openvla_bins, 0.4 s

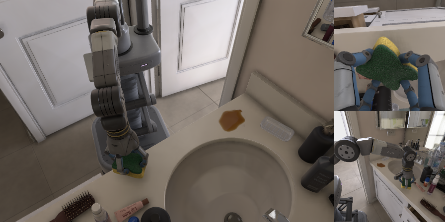R -107 147 732, 11 74 66, 96 8 -25, 64, tips 0 -41 123, 29 0 122, 0 37 123, -28 0 122. Camera 724, 0 -64 -76

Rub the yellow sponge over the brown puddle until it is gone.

192 101 156 128 120 120 96 128 129 128 127 128 128 128 127 128 129 128 128
